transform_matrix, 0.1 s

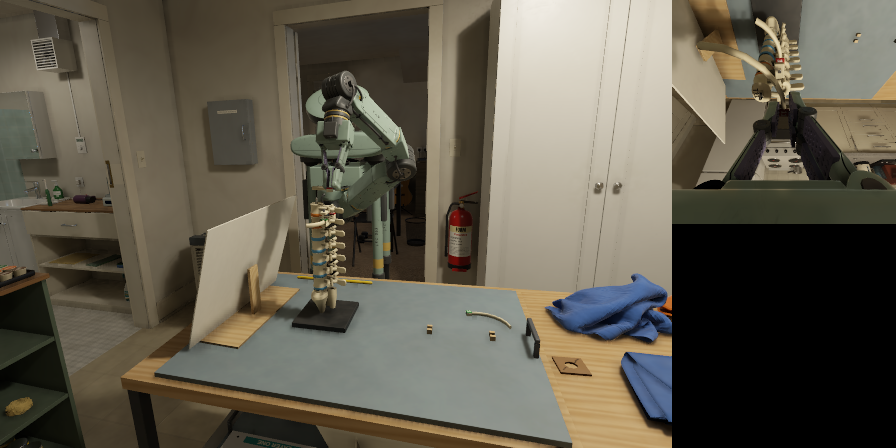R 733 140 1228, 40 -1 -92, 1 100 -1, 12. Base. Camera 1627 412 1355, -93 -28 -24, -27 96 -4
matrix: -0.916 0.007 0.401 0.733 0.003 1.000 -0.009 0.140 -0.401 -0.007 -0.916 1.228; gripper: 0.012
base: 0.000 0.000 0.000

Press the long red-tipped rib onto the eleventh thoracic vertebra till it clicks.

matrix: -0.918 0.007 0.396 0.730 0.005 1.000 -0.006 0.140 -0.396 -0.004 -0.918 1.227; gripper: 0.000
